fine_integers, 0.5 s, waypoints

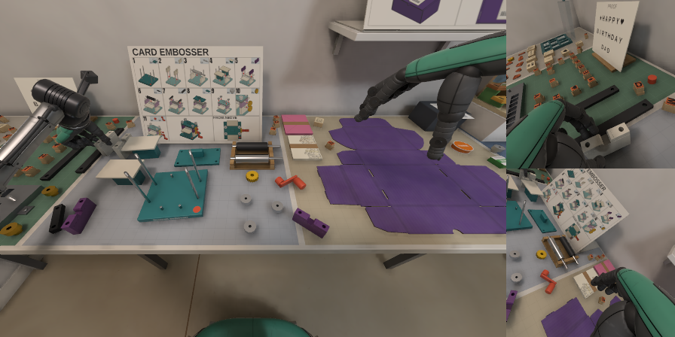R 430 -228 229, 0 0 -100, 87 49 0, 96, tips 15 -12 123, 21 106 124, 4 106 125, -13 107 122, -28 104 102. L 637 490 48, 33 -4 -94, -10 -100 1, 30, tips 15 -25 124, 24 -69 125, 6 -69 125, -10 -40 66, -21 -39 60. Base. Head 0 32. Camera 200 0 383, 69 0 -73, 0 -100 0
43016,-22755,22877,15911,27059,-15,9600,1496,-1207,12305,2111,10566,12423,396,10634,12532,-1254,10670,12162,-2815,10436,10222,63744,48998,4774,30678,-1437,5296,2960,1523,-2458,12430,2364,-6929,12548,626,-6906,12513,-997,-3988,6640,-2150,-3884,5961,0,0,0,-14,5528

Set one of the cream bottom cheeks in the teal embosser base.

43035,-22731,22938,15942,27109,-12,9600,1492,-1200,12307,2112,10562,12425,393,10631,12533,-1256,10666,12164,-2816,10434,10224,63826,48908,4745,30740,-1310,5213,1190,1537,-3314,12431,2366,-5841,12555,625,-5941,12519,-1003,-3986,6647,-2100,-3883,5792,-56,73,6,7,5529
